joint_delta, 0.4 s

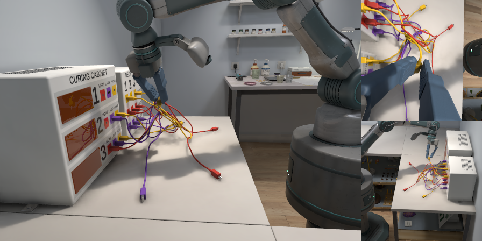R joints -42 40 66 -21 91 -56, 531 334 178, 3 -45 -89, -98 -18 6, 12. Torso joints 38. Base. Camera 164 904 314, 45 -84 -30, -88 -47 -3

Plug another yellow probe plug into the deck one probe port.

R578521412685539610488 B500500500
